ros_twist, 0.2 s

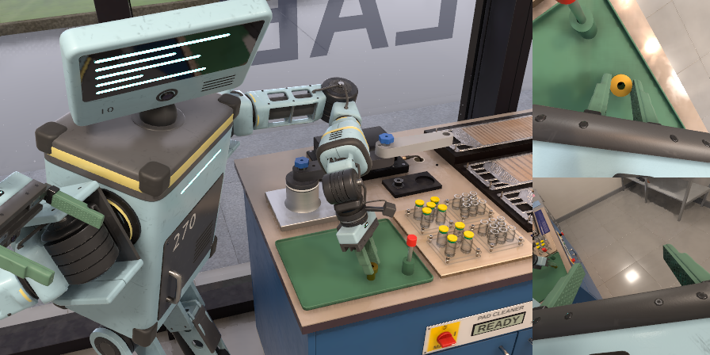R 136 -365 449, 90 10 -42, 13 -99 4, 110. L 441 170 46, 37 -7 -93, -19 -98 0, 28. Base. Camera 579 -755 860, -33 79 -52, 93 35 -5

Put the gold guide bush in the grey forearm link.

right_twist: {linear: {x: 0.000, y: 0.000, z: 0.000}, angular: {x: 0.00, y: 0.00, z: 0.00}}
right_gripper: {position: 0.110}
left_twist: {linear: {x: 0.001, y: 0.003, z: 0.064}, angular: {x: 0.00, y: 0.00, z: 0.00}}
left_gripper: {position: 0.000}
cmd_vel: {linear: {x: 0.000, y: 0.000}, angular: {z: 0.00}}
